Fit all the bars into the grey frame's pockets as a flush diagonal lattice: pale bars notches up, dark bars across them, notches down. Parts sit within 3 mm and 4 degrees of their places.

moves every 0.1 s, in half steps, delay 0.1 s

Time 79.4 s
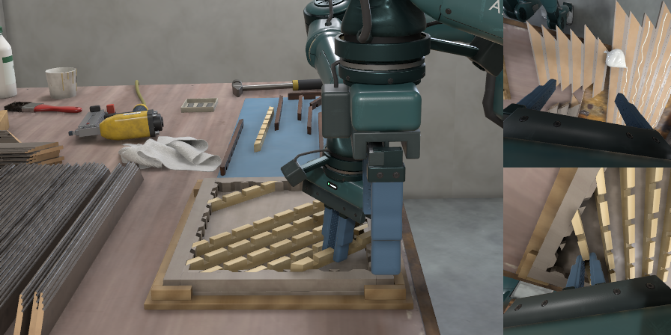C518 R526620519490599512435484574011e530547585 L523565401499600499494499400110e587533368

R503506500487500488500
R503508500485500486500
R502510501487500488500
R502514501
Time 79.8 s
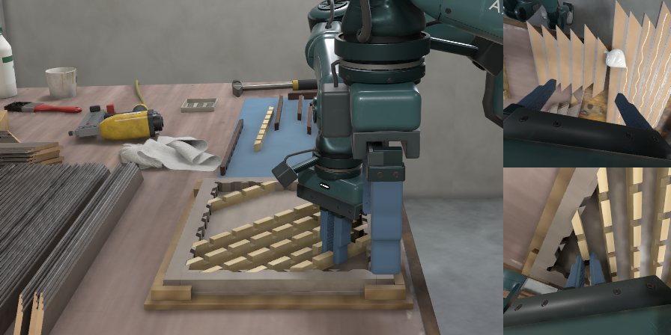C518 R526621519498600502434497575011e533550590 L523564401499600499494499400110e587533368

R500516500497500498500
R500510500
hold
hold
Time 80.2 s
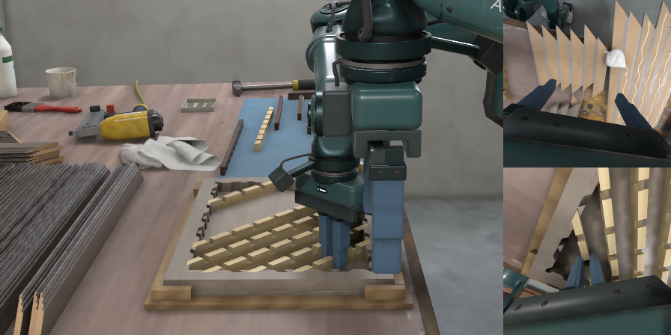C518 R526623519500600500434500575011e534551592 L524564401499600499494499400110e587533368

R499506502500500500510
R499506502500500500509
hold
hold
